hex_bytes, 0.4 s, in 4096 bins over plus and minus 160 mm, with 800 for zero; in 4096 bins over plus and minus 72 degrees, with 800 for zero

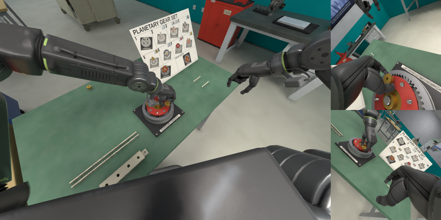R 266 303 295, 0 100 1, -74 -1 67, 25, tips 12 13 105, 12 66 106, 5 36 62, -9 33 55, -18 33 50. L 9 402 297, -1 100 0, -90 -1 -44, 16, tips 14 -19 105, 13 -59 105, 5 -37 53, -9 -36 47, -18 -35 43. Base. Head -12 57. Camera 485, 0 84 54, 100 0 0

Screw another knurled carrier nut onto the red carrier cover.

802806800800800800B028008008008008008008008008008008008008008008007F88077F680480D3F6CAB7F27FD8008008008008007F982B80080D8377FE810820800800800800800
